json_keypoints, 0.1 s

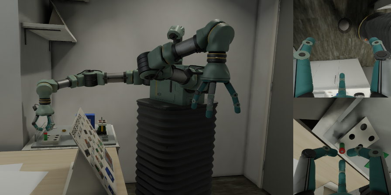R 626 -395 90, 0 0 -100, -99 13 0, 26, tips 0 -21 133, 19 11 132, -18 11 133. L 330 501 334, 0 0 -100, 0 -100 0, 142, tips 0 82 147, 71 -41 147, -71 -41 147. Base. Camera 971 996 470, -59 -79 -13, -80 60 3
{"right": {"points": [625.8, -394.7, 210.4, 648.7, -398.1, 90.4, 602.7, -392.1, 90.4], "thumb": [0.0, -21.1, 132.7], "index": [18.7, 10.6, 132.3], "middle": [-18.3, 10.6, 132.5]}, "left": {"points": [330.3, 500.9, 453.5, 330.1, 419.9, 333.5, 330.1, 582.0, 333.6], "thumb": [0.0, 82.0, 146.6], "index": [71.1, -41.0, 146.5], "middle": [-71.1, -41.0, 146.5]}, "base": [0.0, 0.0, 0.000]}

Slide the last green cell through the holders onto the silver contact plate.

{"right": {"points": [624.7, -395.8, 189.2, 646.6, -399.0, 69.2, 602.4, -393.3, 69.3], "thumb": [0.0, -18.6, 132.8], "index": [17.2, 9.6, 132.3], "middle": [-16.4, 9.6, 132.5]}, "left": {"points": [330.2, 500.8, 453.5, 330.1, 419.9, 333.4, 330.1, 582.0, 333.6]}}
